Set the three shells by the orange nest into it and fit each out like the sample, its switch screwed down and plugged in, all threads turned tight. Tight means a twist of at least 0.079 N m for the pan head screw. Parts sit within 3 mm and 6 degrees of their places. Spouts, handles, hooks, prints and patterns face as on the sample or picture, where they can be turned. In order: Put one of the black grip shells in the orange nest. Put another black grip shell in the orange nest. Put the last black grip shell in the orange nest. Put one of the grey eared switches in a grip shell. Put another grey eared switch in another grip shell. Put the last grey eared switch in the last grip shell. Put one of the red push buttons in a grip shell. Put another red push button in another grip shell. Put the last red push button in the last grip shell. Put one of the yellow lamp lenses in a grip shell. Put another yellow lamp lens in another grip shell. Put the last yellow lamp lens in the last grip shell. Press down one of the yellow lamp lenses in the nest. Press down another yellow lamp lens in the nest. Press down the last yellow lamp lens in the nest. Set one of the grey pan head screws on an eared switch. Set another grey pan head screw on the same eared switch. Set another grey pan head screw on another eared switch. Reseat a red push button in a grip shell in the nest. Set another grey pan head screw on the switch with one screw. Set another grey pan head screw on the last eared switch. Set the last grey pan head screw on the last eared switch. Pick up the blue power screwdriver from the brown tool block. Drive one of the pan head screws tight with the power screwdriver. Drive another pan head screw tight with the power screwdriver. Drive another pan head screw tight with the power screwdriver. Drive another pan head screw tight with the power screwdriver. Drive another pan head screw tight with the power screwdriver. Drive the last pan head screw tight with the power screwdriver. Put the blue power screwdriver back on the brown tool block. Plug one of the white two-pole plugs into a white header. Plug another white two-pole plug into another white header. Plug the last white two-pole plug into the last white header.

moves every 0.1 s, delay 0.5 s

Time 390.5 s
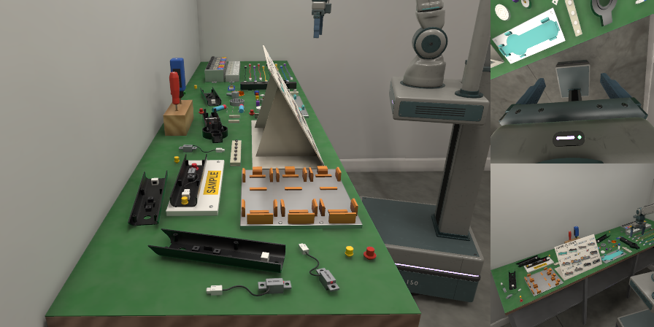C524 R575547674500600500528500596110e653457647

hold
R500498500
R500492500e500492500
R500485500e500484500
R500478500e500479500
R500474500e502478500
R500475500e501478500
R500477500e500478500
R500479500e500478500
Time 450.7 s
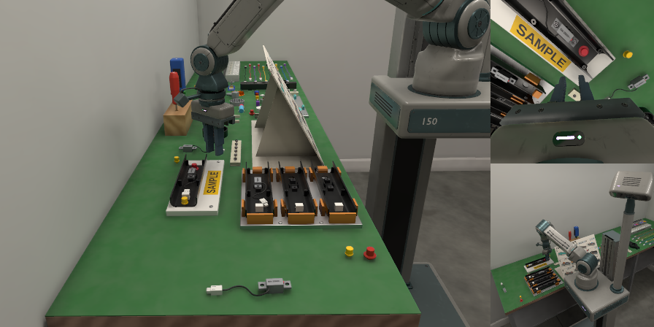C524 R478596487501600500431501573024e541481462

R482500530500519500500
R481500530500520500500
R481500530500520501500
R482501530500519501500
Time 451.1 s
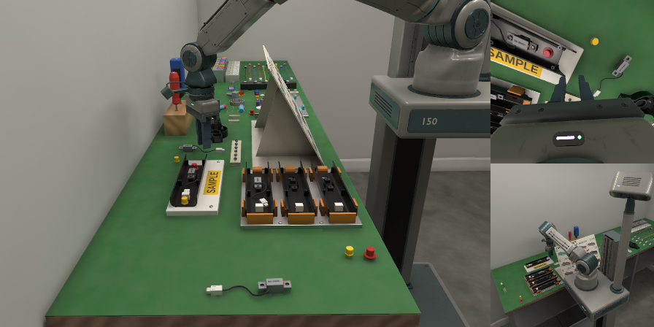C524 R470596500500600500455500590024e536487468

R483502527500518500500
R485505524500516500500
R490509515500510500500
R496512506
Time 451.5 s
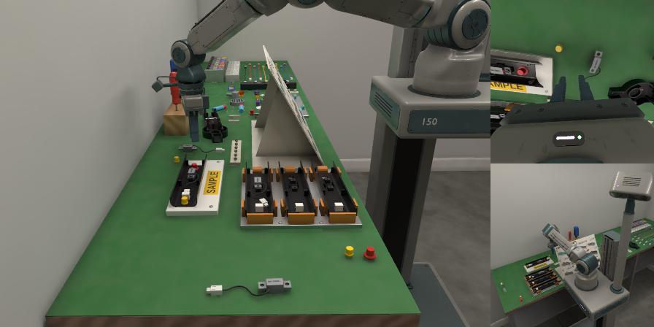C524 R463596513501600500483500599024e531495476

R499508500
hold
hold
R501500500
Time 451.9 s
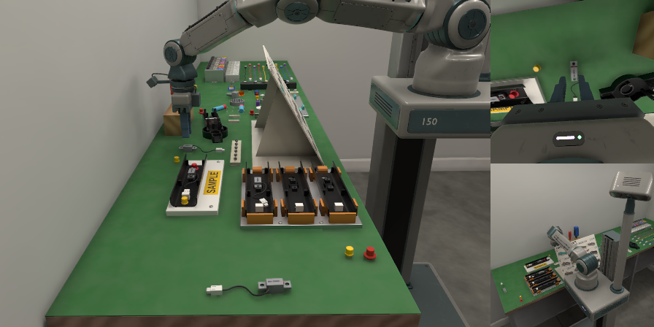C524 R456598524500600500507500600024e528504486

R501501500
R500505499
R500509499501500501500
R500513499
R499513499
R499512500
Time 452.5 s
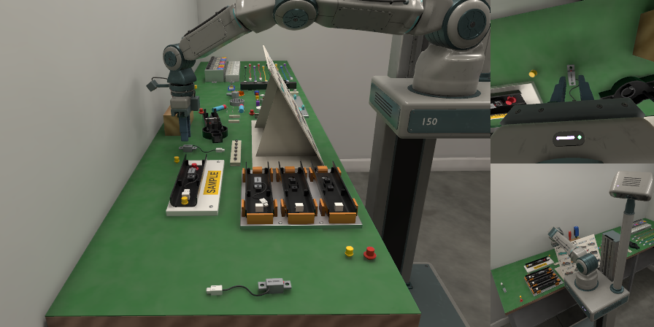C524 R456601524500600500508500600024e528507488

R500509500
R501505499
hold
R500500500
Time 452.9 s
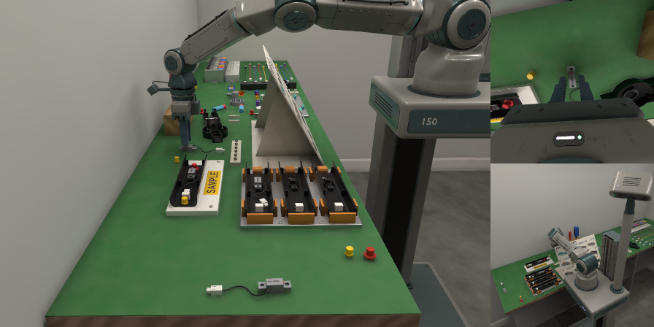C524 R456604524500600500508500600024e527509488

R499499500500500500476
hold
R500500500
hold
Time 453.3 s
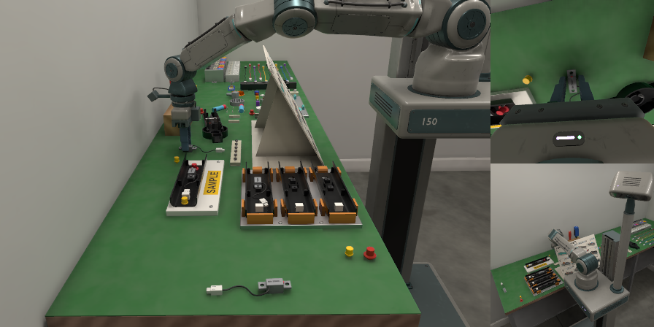C524 R455608524500600500508500600024e527512489

hold
hold
R500493500
R501485500
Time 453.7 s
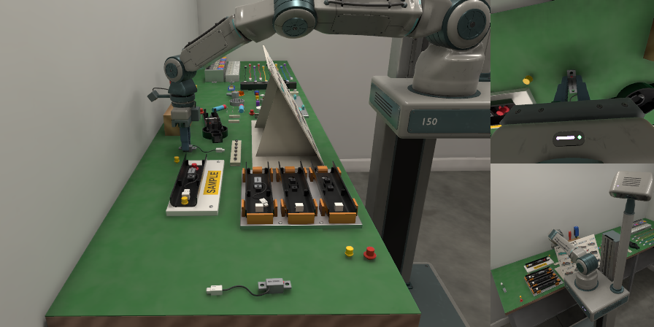C524 R455608524500600500508500600015e527512489

R504473500e503480492
R509466500e506472487
R515459499
R520457498
R520457498
R516459499
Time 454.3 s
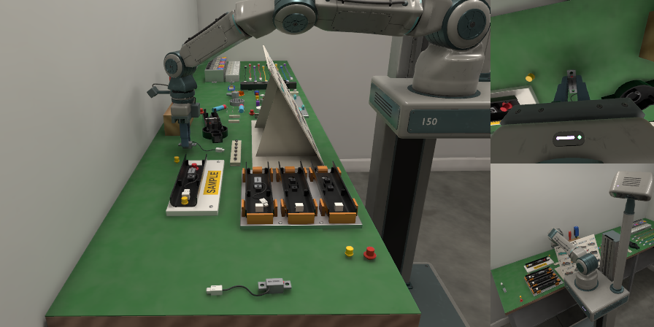C524 R456604524499600500508500600015e527510488

R511465496500502499500
R509473491500505499500
R512484481500510500500
R518492472500515500500e514487470
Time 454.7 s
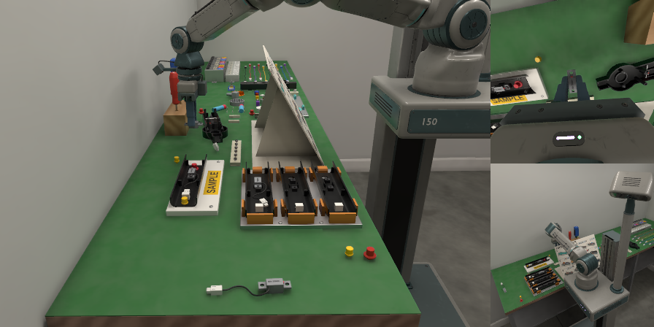C524 R462587523499600500509500600015e531495482

R521497465500518500500
R522499463500519500500
R523500464500520500500
R523500464500520499500
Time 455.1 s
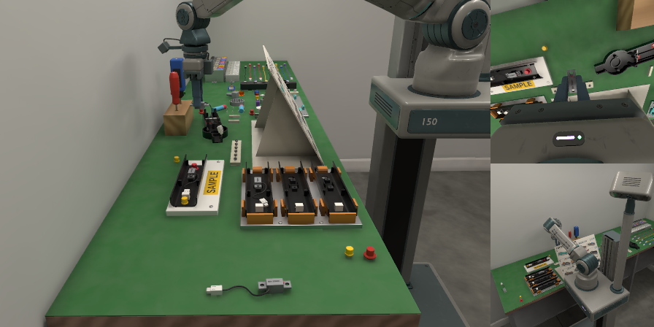C524 R467574520500600500513500599015e535483478

R523500464500519499500
R523500464500519500500
R523500464500519500500
R524500465500519500500e523495470
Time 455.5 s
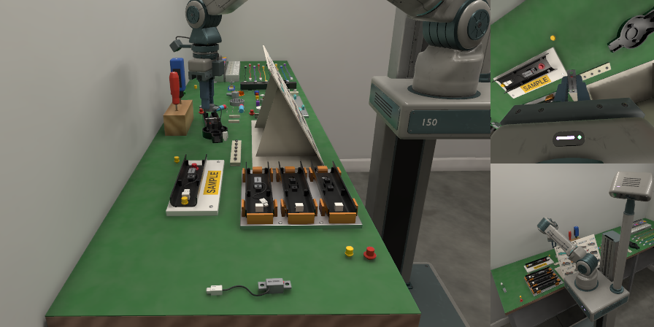C524 R476573506499600500539500592015e542477465

R525500466500519500500e524496471
R527500467500519500500e526495473
R528500468499519500500e527495476
R529499470499519500500
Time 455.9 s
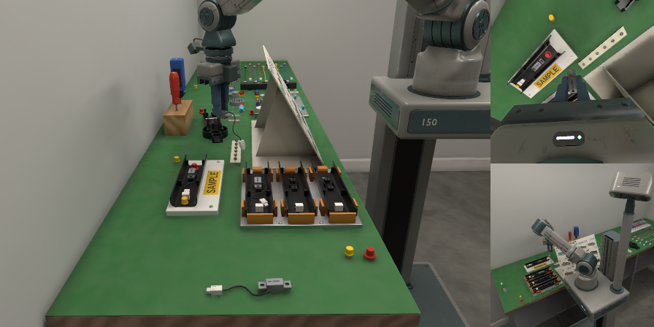C524 R485573490499600500563500578015e550473452

R530500471500520499500
R532500472500519499500
R533500472500519500500
R533499473500519500500
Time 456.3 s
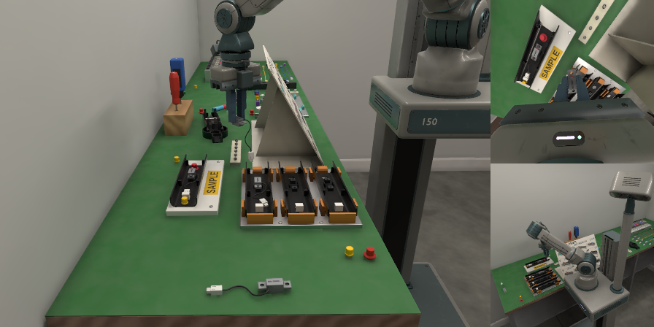C524 R495573476500600501582500557015e560470440

R533500474500519500500
R532502475500518500500e533499483
R526506480500515500500e525503485
R518512486500511500500e515506489
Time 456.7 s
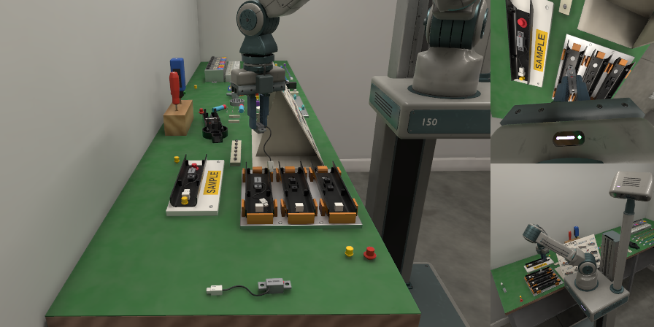C524 R508573464500600500595500532015e572468431

R509519493e502510493
R503523498e493512495
R501526503e487514496
R501527506
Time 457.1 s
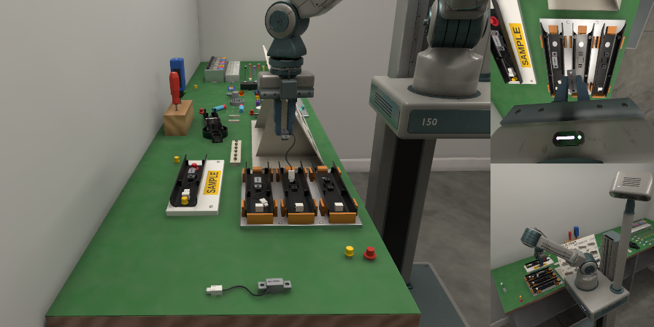C524 R521573453500600500600500506015e587466423

R501526508
R502523509
R502522510
R502521510
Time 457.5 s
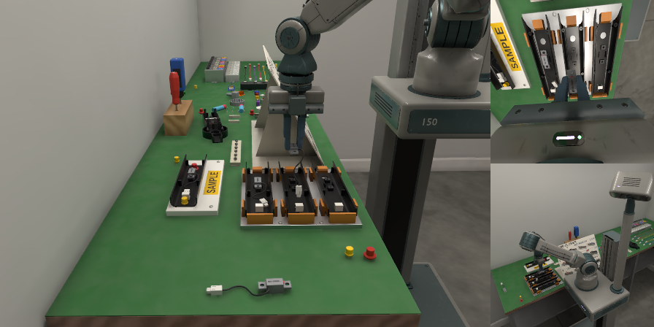C524 R525581450500600500600500499015e589470419

R502517507
R502513505500501500500
R501507503
hold
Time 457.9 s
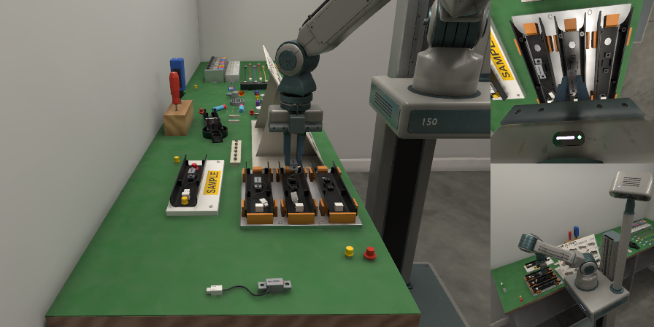C524 R526592454500600500600500499015e583475419

hold
hold
hold
hold
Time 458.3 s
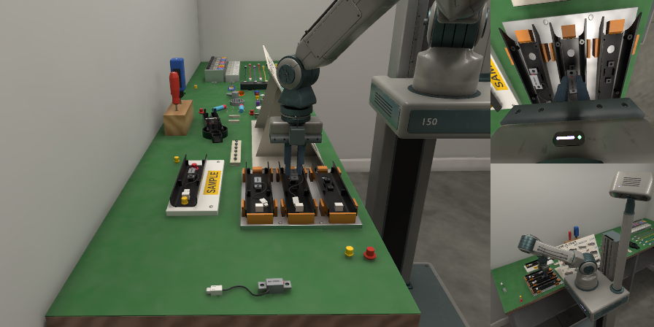C524 R526599456500600500600500498015e578479419

hold
R501504500499500499500
R501508501
R501509501e496509498
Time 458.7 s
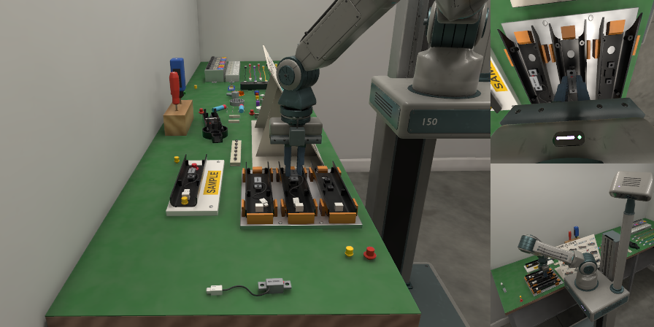C524 R526599457500600500600500498015e578480419

R501509500
R501508499
R500507500
hold
